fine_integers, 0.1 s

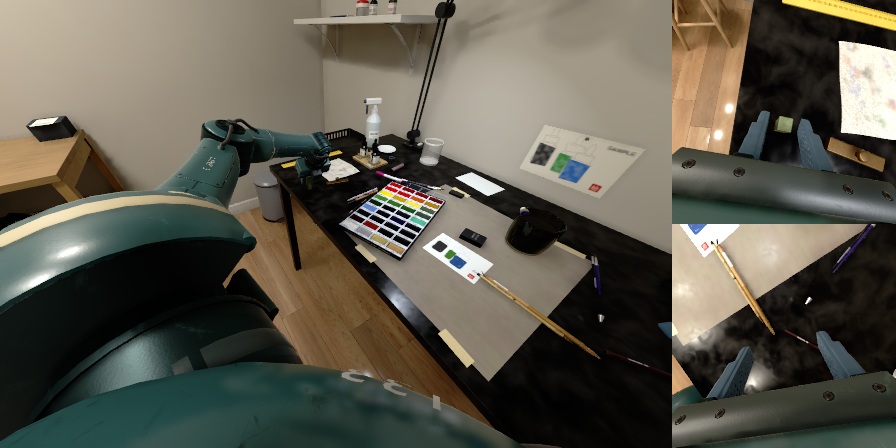R 575 -201 150, 15 26 -96, 87 -50 0, 78. L 536 669 43, 17 54 -82, 96 -29 0, 36. Base. Head 46 41. Camera 88 60 477, 52 54 -66, 72 -70 0
57457,-20131,15043,-25696,-14796,-3863,7842,53590,66925,4323,-21741,-16124,-6784,3591,0,0,0,7995,7224

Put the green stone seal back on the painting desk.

57451,-20138,15018,-25696,-14794,-3868,7842,53589,66925,6123,-21738,-16127,-6788,3591,11,-5,0,7988,7223
